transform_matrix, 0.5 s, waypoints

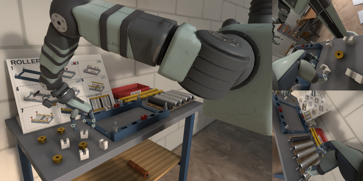R 400 -340 185, -1 1 -100, 91 42 0, 59, tips 13 4 104, 18 76 105, 3 75 105, -10 76 102. L 490 242 44, -1 1 -100, 54 84 0, 31, tips 13 -9 105, 13 -69 106, 5 -36 62, -8 -34 55. Base. Camera -71 536 375, 68 -67 -29, -70 -71 2
right matrix: -0.415 0.910 -0.009 0.400 0.910 0.415 0.011 -0.340 0.014 -0.004 -1.000 0.185; gripper: 0.059; thumb: 0.013 0.004 0.104; index: 0.018 0.076 0.105; middle: 0.003 0.075 0.105; ring: -0.010 0.076 0.102
left matrix: -0.839 0.545 -0.013 0.490 0.545 0.839 0.006 0.242 0.014 -0.002 -1.000 0.044; gripper: 0.031; thumb: 0.013 -0.009 0.105; index: 0.013 -0.069 0.106; middle: 0.005 -0.036 0.062; ring: -0.008 -0.034 0.055
base: 0.000 0.000 0.000

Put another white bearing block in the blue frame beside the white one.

right matrix: -0.415 0.910 -0.009 0.400 0.910 0.416 0.010 -0.339 0.013 -0.004 -1.000 0.185; gripper: 0.060; thumb: 0.013 0.003 0.104; middle: 0.003 0.076 0.105
left matrix: -0.829 0.559 -0.005 0.492 0.559 0.829 -0.002 0.242 0.003 -0.005 -1.000 0.026; gripper: 0.015; thumb: 0.013 -0.020 0.104; index: 0.014 -0.057 0.105
